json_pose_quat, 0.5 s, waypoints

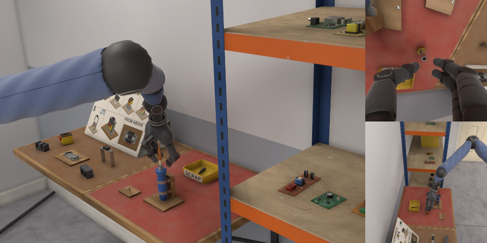R 770 -148 91, 19 33 -92, -35 90 25, 30, tips 0 -27 176, 15 26 178, -15 25 178. Base. Camera 90 -1566 800, 45 83 -34, 86 -50 -7
{"arm": {"position": [0.770, -0.148, 0.091], "rotation": [0.124, -0.160, 0.968, 0.149], "gripper": 0.030, "thumb": [0.000, -0.027, 0.176], "index": [0.015, 0.026, 0.178], "middle": [-0.015, 0.025, 0.178]}, "base": [0.000, 0.000, 0.000]}

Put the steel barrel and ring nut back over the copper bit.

{"arm": {"position": [0.771, -0.147, 0.052], "thumb": [0.000, -0.028, 0.176]}}
